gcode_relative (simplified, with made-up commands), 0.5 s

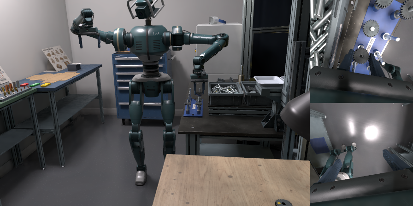R 309 -368 1227, 0 0 -100, 0 -100 0, 110. L 379 347 909, 9 0 -100, 3 -100 0, 41. Base. Camera 2158 184 1410, -95 -7 -30, -6 100 -4

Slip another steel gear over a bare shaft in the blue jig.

T2 G91 G1 X-1.3 Y0.1 Z-8.5 A0.2 B-10.6 C0.1 S31.0
